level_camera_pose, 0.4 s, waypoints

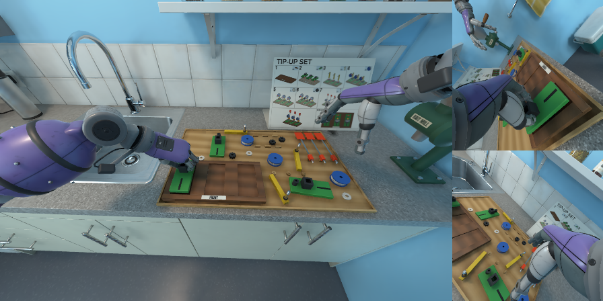R 264 216 286, 0 100 0, -27 0 96, 96, tips 15 -12 123, 21 106 124, 4 106 125, -13 107 122. L -133 360 305, 2 94 35, -100 1 2, 21, tips 15 -29 124, 24 -65 125, 7 -65 125, -10 -43 56. Base. Head 2 44. Camera 423, 0 69 72, 100 0 0
R566554321500600500473500596096t500500500i500500500m500500500r500500500 L467590326502594535400501502021t500500500i500500500m500500500r500500500 B500500500 E500500

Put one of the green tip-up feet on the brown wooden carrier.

L467593326502594534400501502006t502482494i498509497m499509497r500499500
